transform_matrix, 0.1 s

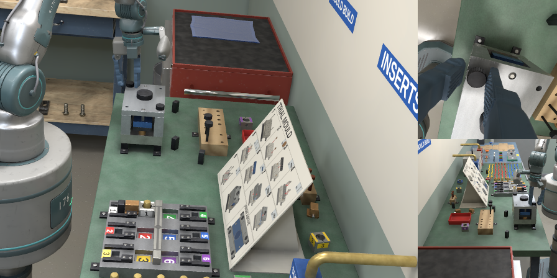R 209 494 155, 9 2 -100, 97 21 9, 31. Base. Camera 658 -1260 967, -10 87 -48, 98 17 11
matrix: -0.208 0.974 0.089 0.209 0.978 0.207 0.019 0.494 0.000 0.091 -0.996 0.155; gripper: 0.031
base: 0.000 0.000 0.000

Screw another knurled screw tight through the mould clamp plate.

matrix: -0.208 0.974 0.090 0.209 0.978 0.207 0.019 0.494 0.000 0.092 -0.996 0.165
